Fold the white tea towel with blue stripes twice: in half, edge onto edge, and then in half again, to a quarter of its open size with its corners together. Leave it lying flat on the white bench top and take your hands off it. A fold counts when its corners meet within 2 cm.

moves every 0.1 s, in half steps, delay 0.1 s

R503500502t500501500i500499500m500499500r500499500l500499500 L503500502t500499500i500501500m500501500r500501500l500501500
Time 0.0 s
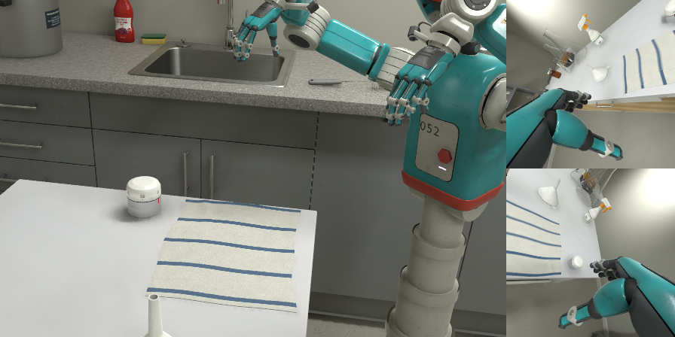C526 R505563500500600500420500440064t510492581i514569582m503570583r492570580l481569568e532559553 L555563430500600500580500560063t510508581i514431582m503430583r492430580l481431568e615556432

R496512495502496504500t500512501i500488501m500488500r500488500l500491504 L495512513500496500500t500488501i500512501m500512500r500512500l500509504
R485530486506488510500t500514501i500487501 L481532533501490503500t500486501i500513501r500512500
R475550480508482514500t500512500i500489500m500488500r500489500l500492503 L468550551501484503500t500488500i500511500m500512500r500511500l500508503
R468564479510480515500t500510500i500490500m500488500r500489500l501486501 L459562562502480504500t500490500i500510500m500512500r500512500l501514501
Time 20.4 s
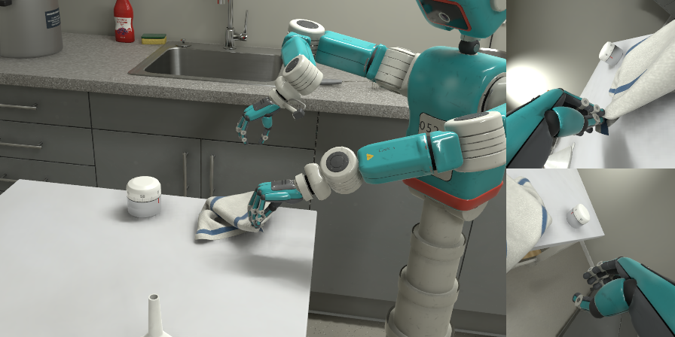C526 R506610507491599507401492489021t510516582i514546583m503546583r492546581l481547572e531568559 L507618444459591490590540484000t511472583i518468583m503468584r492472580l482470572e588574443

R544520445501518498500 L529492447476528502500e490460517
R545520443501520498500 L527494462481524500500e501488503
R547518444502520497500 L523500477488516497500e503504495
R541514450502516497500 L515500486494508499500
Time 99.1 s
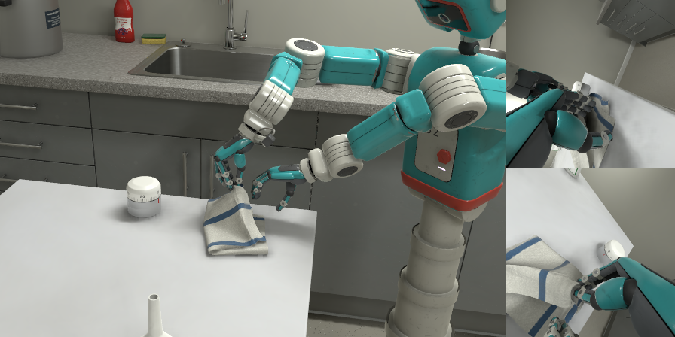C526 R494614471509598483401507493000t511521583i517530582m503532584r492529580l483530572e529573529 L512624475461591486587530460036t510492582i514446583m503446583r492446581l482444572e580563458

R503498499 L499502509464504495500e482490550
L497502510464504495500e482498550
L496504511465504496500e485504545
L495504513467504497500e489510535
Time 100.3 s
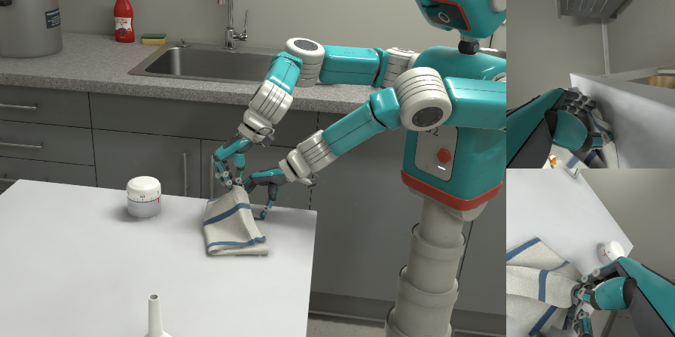C526 R494614471509598483401507493000t511521583i517530582m503532584r492529580l483530572e529573529 L505630476465580451585506448036t509492582i514446583m503446583r492446581l482444572e574571470

Lt501500500e498510499
R504500500
Lt502500500
hold
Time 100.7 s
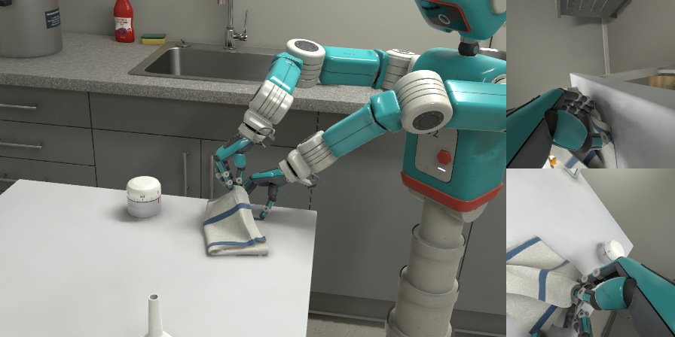C526 R494614471509598483401507493000t511521583i517530582m503532584r492529580l483530572e529573529 L505630476465580451585507448036t508492582i513446583m503446583r492446581l482444572e574572469

Lt502493500i501507500m500507500r500507500l500508500
L507500500t502489500i500512500m500511500r500511500l500512500
L506500501t501490500m500506500r500506500l500505500
Lt501496500i501507500m500505500r500505500l500504500
Li501504499m500502500r500507500l500506500
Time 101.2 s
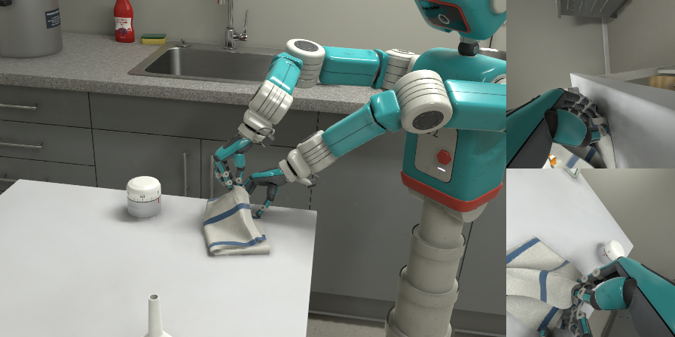C526 R494614471509598483401508493000t511521583i517530582m503532584r492529580l483530572e529573529 L505630477464580451585507448018t510482582i513453584m503455583r492455581l482453572e574572469

Lt502486495i501511497m500506498r500507500l500507500
Lt503473488i500518494m500509497r500505499l500505500
Lt504471483i500520492m500509496l500503500
Lt503483490i500513495r500503500l500503500
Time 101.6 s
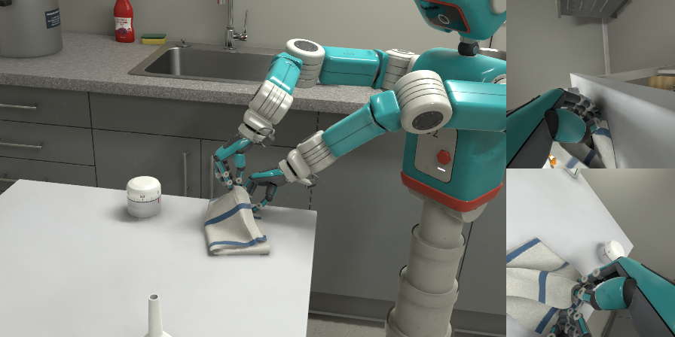C526 R494614471509598483401507493000t511521583i517530582m503532584r492529580l483530572e529573529 L505630477465580452585507448000t510469578i513462581m503463581r492462580l482460572e574572469

Lt502491496i500511496m500502500r500503500l500503500e501508494
Lt501499500i499507498m500499501r500503500l500503500
L508504502t501501502i497505499m500500502r500503500l500503500
Lt501504503i499504499m500499501e498512496
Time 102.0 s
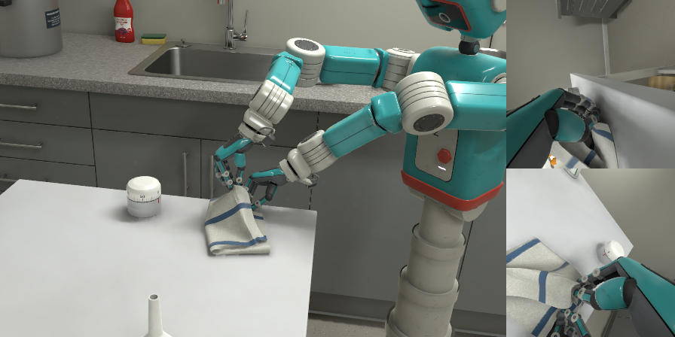C526 R494614471509598483401507493000t511521583i517530582m503532584r492529580l483530572e529573529 L505630477464580452585507448000t509466577i514462582m503464580r492465580l481464572e574572468

Lt501505503m500499501
L504502500t501506503i500503499r500502500l500501500
Lt502506503m500499501e499510497
Li500502500
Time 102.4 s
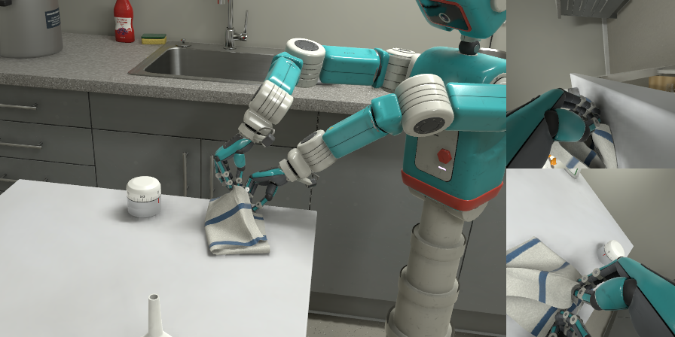C526 R494614471509598483401507493000t511521583i517530582m503532584r492529580l483530572e529573529 L505630477464580451585507448000t508472580i513463582m503465581r492467580l481466572e574573468

Lt501502501
Ll501501500
L507500500t501501500m500499501r500501500
L507496500l500501500
L507490500e500504493
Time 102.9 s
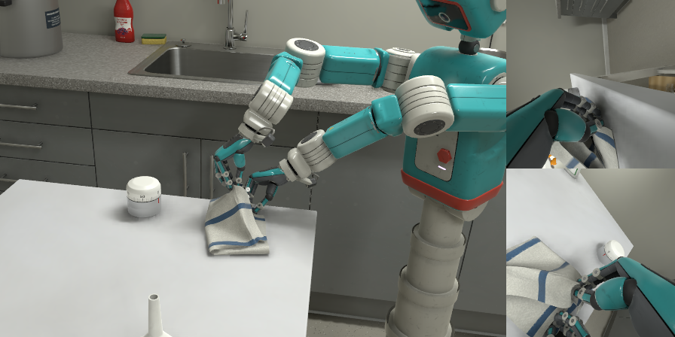C526 R494614471509598483401507493000t511521583i517530582m503532584r492529580l483530572e529573529 L505630477465580451585507448002t509475582i513463583m503464582r492469580l482467572e574573467

L510484499
L518480497
L528478496e512486472
L537480496e514490464
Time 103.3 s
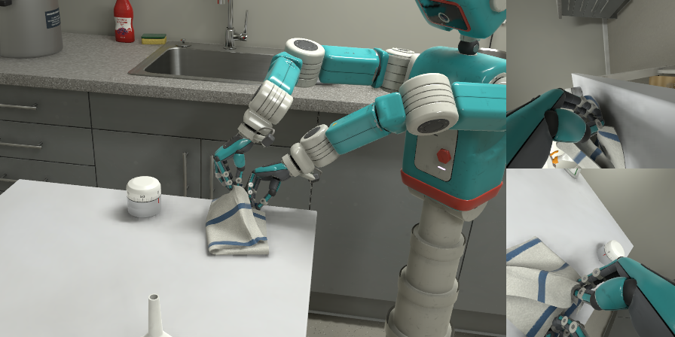C526 R494614471509598483401507493000t511521583i517530582m503532584r492529580l483530572e529573529 L507627477465580451585506448002t510476582i513463583m503464582r492469580l481467572e575571465

L540484496e516498461
L538488495e516500465
L525494496e509502480
L512496500
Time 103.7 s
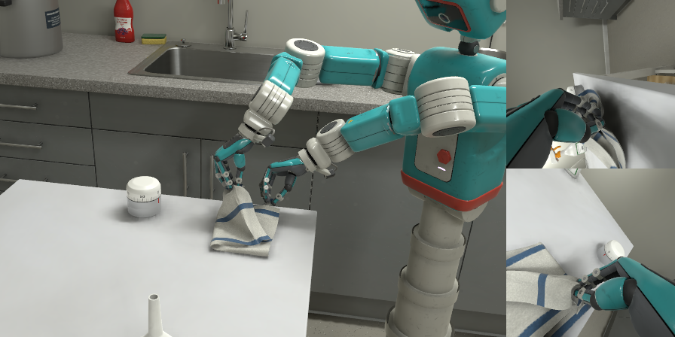C526 R494614471509598483401507493000t511521583i517530582m503532584r492529580l483530572e529573529 L514624476464580452585507448002t510476582i513463583m503464582r492469580l481467572e579569456

hold
hold
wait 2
L504500498
L505502496
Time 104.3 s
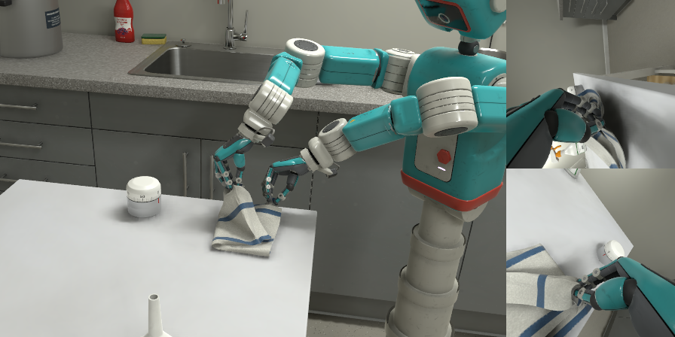C526 R494614471509598483401507493000t511521583i517530582m503532584r492529580l483530572e529573529 L514624476465580451585506448002t510476582i513463583m503464582r492469580l481467572e579569456

hold
hold
hold
L500506500
L496512502e494524503
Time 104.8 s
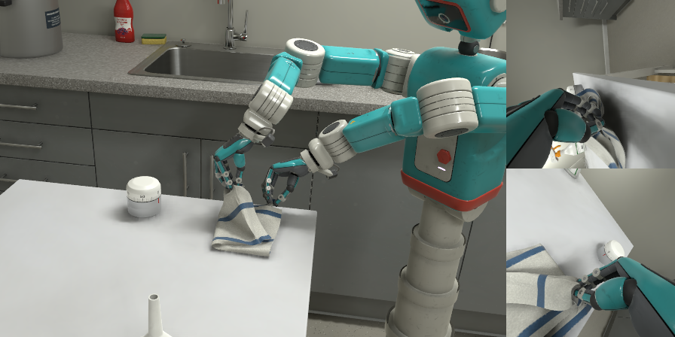C526 R494614471509598483401507493000t511521583i517530582m503532584r492529580l483530572e529573529 L514625475465580451585506448002t510476582i513463583m503464582r492469580l481467572e579570456

L496516502e493532500
L496516502e496528502
L497514501e495524504
L499508502e495520504
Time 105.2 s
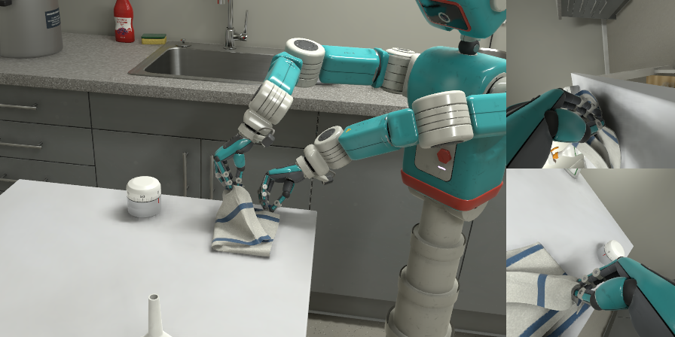C526 R494614471509598483401507493000t511521583i517530582m503532584r492529580l483530572e529573529 L512628476465580451585506449002t510476582i513463583m503464582r492469580l481467572e579574456

L502504501
hold
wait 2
L506498501t500501500i501500500m500498500r500498500l500499500
L507498504t500504501i500496501m500494501r500492501l499495501e501508498
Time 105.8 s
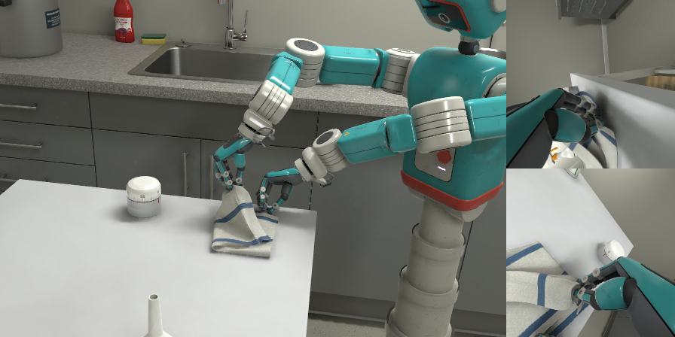C526 R494614471509598483401507493000t511521583i517530582m503532584r492529580l483530572e529573529 L512629476465580451585506448002t510476582i513463583m503464582r492469580l481467572e578576456

L506496506t500508501i500492501m500490501r500489500l499488500e502512497
L506496506t500508500i500491500m500491500r500489500l500487500e501510498
L506490506r500492499e501506498
L511480504t500503500r500494500l501495499e505500491
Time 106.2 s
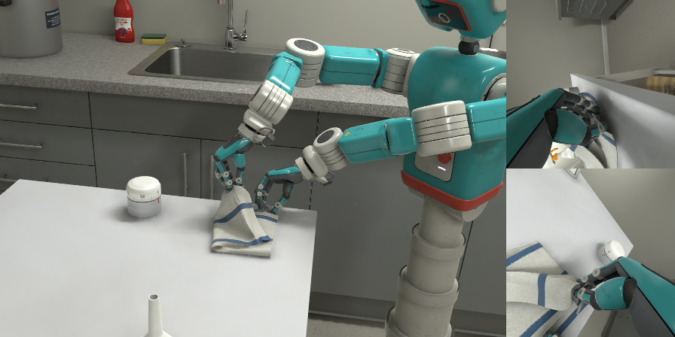C526 R494614471509598483401507493000t511521583i517530582m503532584r492529580l483530572e529573529 L512629477465580452585506448017t510482582i514456583m503456583r492459580l481457573e579578455

L524470495504498500500e514494476
L535462484509496501500
R507500500502500501500 L543456463515492502500
R512502500 L544456445524488503500l500499500
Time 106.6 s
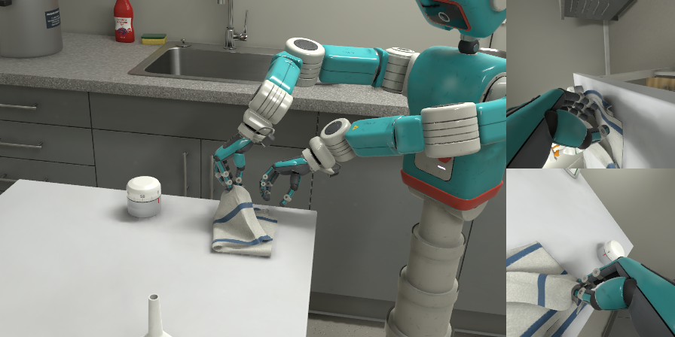C526 R494614471509598483401507493000t511521583i517530582m503532584r492529580l483530572e529572529 L517622475465582454586509451022t510485582i514453583m503453582r492453580l481452572e584574447

R514504499501502503500 L540462436528486503500
R517506499501504505500 L537470434530486504500
R522506499501506505500 L532476435530486504500
R524508498502506504500 L526478436531486502500
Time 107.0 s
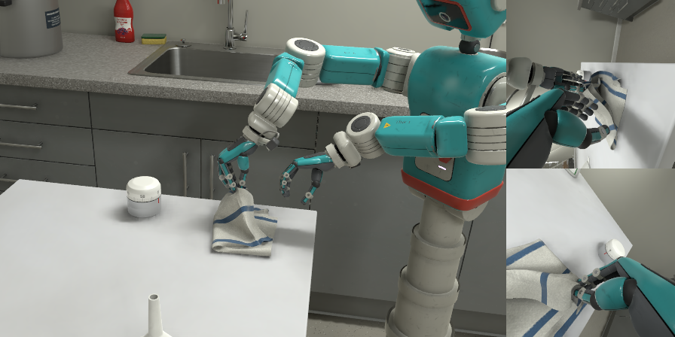C526 R497616470506599484400505495000t511521583i517530582m503532584r492529580l483530572e529572529 L525615462467589469590520462022t510485582i514453583m503453582r492453580l481451572e597573435

R524510498504506505500 L519480437531486502500
R526512499503508506500 L512484440528486503500e535492484
R524510498501506505500 L506490450524488503500e518492492
R519508500502506504500 L503492464518490501500
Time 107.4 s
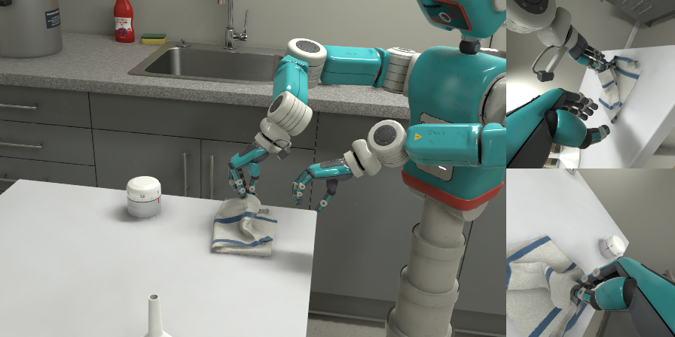C526 R501618469501599486400501500000t511521583i517530582m503532584r492529580l483530572e529573527 L528611449468594486593529477022t510485582i514453583m503453582r492453580l481451572e606571431

R512504500501504503500 L501496482
L503498495502498501500
hold
R502498504 L502500504
